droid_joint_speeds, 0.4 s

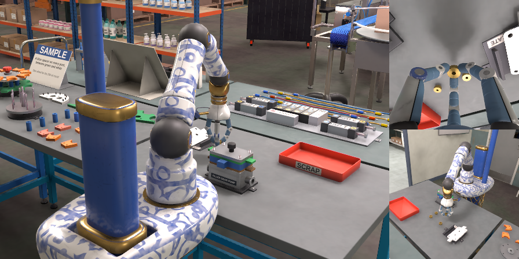R joints -26 44 -6 86 5 51 -13, 552 194 66, -1 -1 -100, 86 51 -1, 20, tips 0 -18 146, 15 9 146, -16 9 146. Torso joints 579. Base. Camera -877 -813 784, 73 57 -36, 62 -79 1

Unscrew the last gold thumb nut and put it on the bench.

[0.02, 0.20, 0.02, -0.07, 0.01, -0.13, 0.00, 0.97, 0.000, 0.009, -0.006, -0.012, -0.007, -0.007, 0.012, -0.005, -0.007, 0.000, 0.000, 0.000, 0.000]
